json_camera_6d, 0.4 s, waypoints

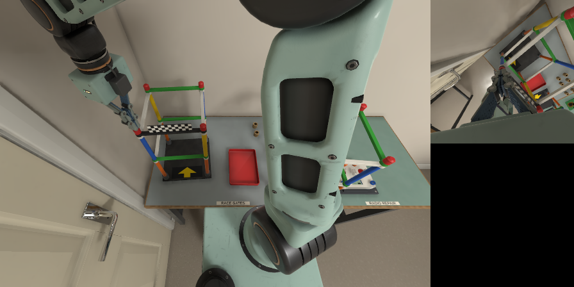R -236 -57 498, 0 54 84, 38 -78 50, 0. Base. Head 0 57. Camera 807, 0 -54 -84
{"arm": {"position": [-0.236, -0.057, 0.498], "rotation": [-0.924, -0.320, 0.208, 0.382, -0.776, 0.502], "gripper": 0.000}, "base": [0.000, 0.000, 0.000], "head": [-0.002, 1.002]}

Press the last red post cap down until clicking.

{"arm": {"position": [-0.236, -0.052, 0.506], "rotation": [-0.924, -0.320, 0.209, 0.382, -0.776, 0.503], "gripper": 0.000}, "base": [0.000, 0.000, 0.000], "head": [-0.003, 1.000]}
